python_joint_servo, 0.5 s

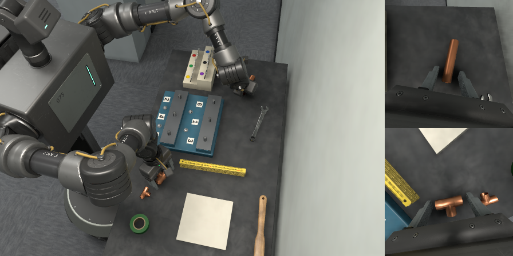R joints 109 4 -116 121 -66 -4 37, 436 -74 16, 17 -4 -98, -23 -97 0, 81. L joints 110 21 -141 87 -71 4 53, 589 395 19, 7 48 -87, 99 -14 0, 47. Torso joints 669. Base. Camera 746 -449 1083, -23 48 -85, 93 38 -4
right.servo_j([1.897, 0.077, -2.025, 2.106, -1.147, -0.067, 0.637])
right.gripper.move(0.081)
left.servo_j([1.920, 0.360, -2.466, 1.518, -1.241, 0.068, 0.920])
left.gripper.move(0.047)
torso.move(0.669)
base.move(0.000, 0.000, 0.000)

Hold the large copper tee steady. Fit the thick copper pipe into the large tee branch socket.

right.servo_j([1.890, 0.076, -2.027, 2.105, -1.147, -0.075, 0.637])
right.gripper.move(0.041)
left.servo_j([1.917, 0.366, -2.464, 1.523, -1.237, 0.060, 0.922])
left.gripper.move(0.007)
